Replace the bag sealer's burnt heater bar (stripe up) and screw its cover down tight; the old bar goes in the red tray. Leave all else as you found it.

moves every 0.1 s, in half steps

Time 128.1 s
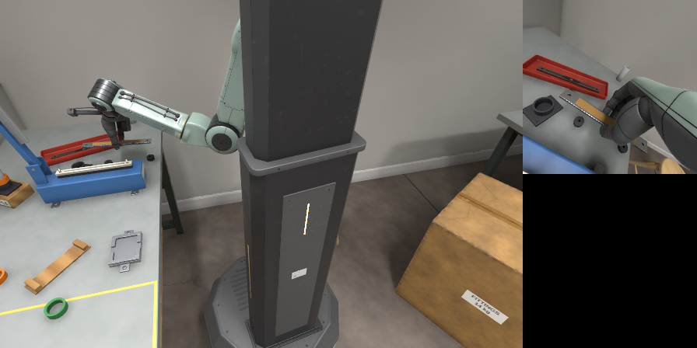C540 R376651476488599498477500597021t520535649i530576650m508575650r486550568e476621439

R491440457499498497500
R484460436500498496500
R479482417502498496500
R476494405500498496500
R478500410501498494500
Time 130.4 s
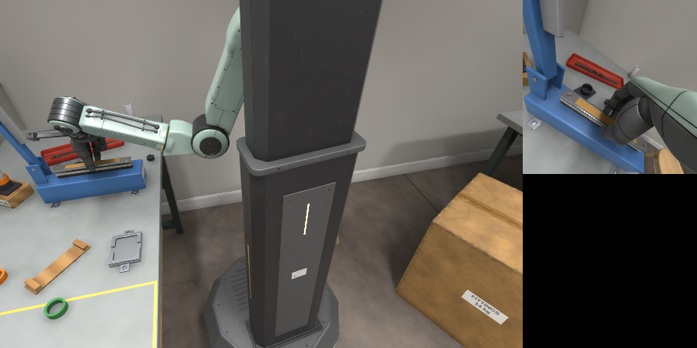C540 R368651444493600498474500596021t520535649i530576650m509575650r486552567e466617429

R500500500
hold
hold
R500504500t500516495m499489495
R499506502
R499506502
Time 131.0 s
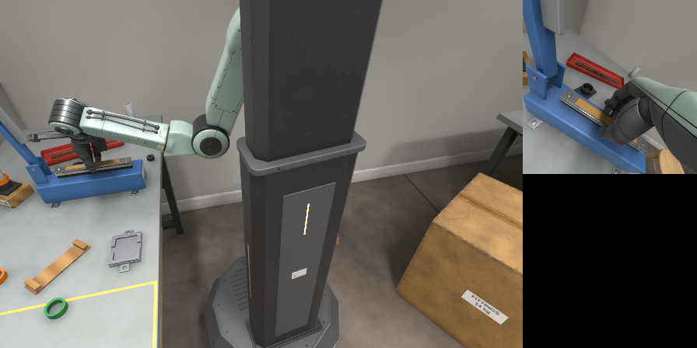C540 R368652444493600498474500596021t520535648i530575650m508574650r486552567e466617429

R500504500
R501502498
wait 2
R502502501
R501502503
hold
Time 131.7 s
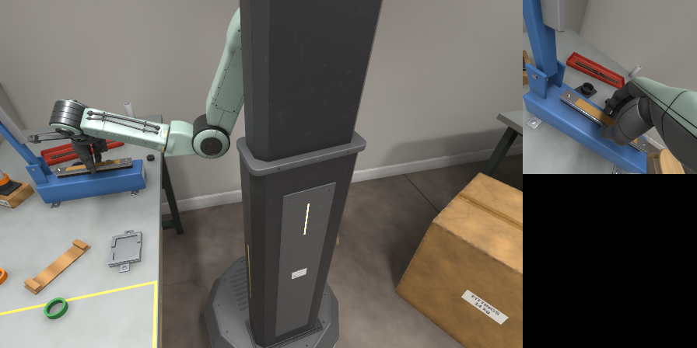C540 R368652444493600498474500596021t520535648i530575650m508574649r486552567e467617429

hold
R500502500
hold
R501500498
hold
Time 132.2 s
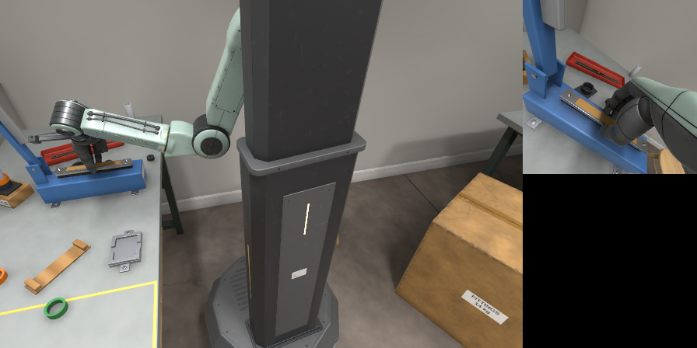C540 R368653444493600498474500596021t520535648i530575650m508574649r486552567e467618429

hold
R500500500
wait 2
R500500500499500502500t500508498i500497499m500495498
Rt499500500i500499500m500499500
R502500501498500504500t500499500i500501500m500501500
R502500501498500506500
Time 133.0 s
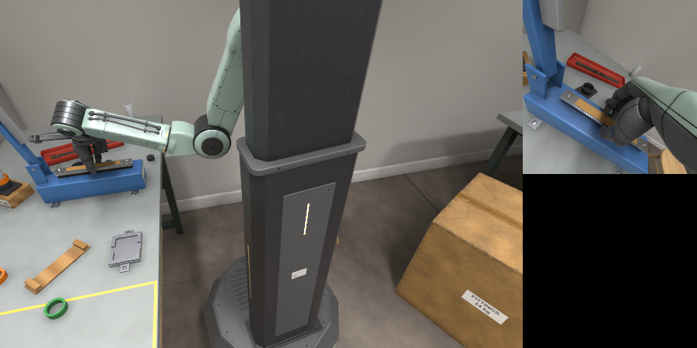C540 R368653444492600498474500596023t520533649i530576650m508575650r486552567e468618429

Rt500500499i500501500m500501500
R502498501498500504500t500499500i500502500m500501500
R500488500t500496500i500505500m500506500r500500501
R500476500t500492500i500508500m500510500r500498505
R500460509499500506500t500494500r500499506
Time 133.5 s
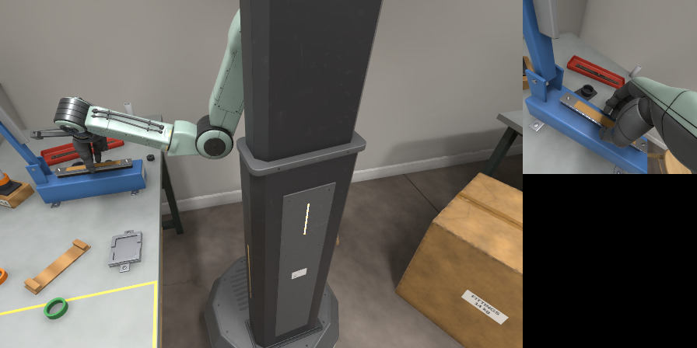C540 R368650444489599496474500596033t520529648i530581650m508581650r486552569e469618430

R500452524497500512500t500498500r500499506
R503464547495502515500i500502500r500499506
R501482568496504520500r500498505
R499502587496504514500r500498505
R496514594
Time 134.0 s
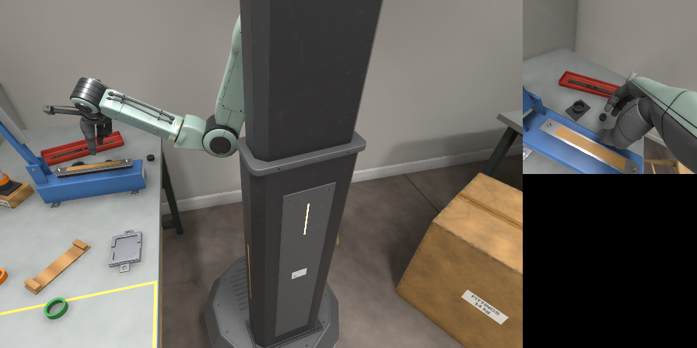C540 R368643456476597493475500597040t520527648i530586650m508586650r486549577e473620435

R496534583502502494500
R495552566506504487500
R496568540506504487500
R496574518503500493500
R499564506502500496500
